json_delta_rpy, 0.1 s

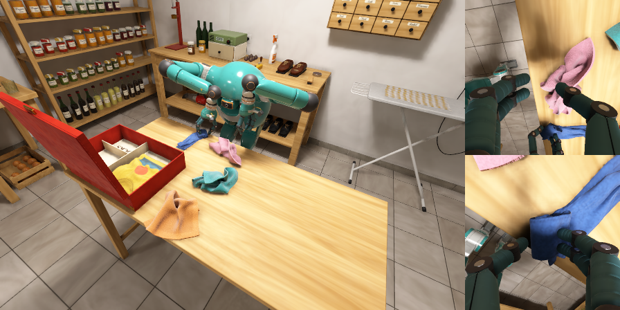R 429 15 25, 17 -16 -97, 72 -66 24, 40, tips 0 -29 145, 12 28 146, -12 28 146. L 443 273 139, -1 -1 -100, 99 -17 -1, 35, tips 0 27 145, 12 -25 147, -12 -26 147. Base. Camera 1271 660 714, -68 -37 -63, -51 86 5

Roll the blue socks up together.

{"right": {"position": {"x": 0.1, "y": 0.0, "z": -0.8}, "rotation": {"roll": 1.1, "pitch": 1.3, "yaw": 0.0}}, "left": {"grip": 0.27}}
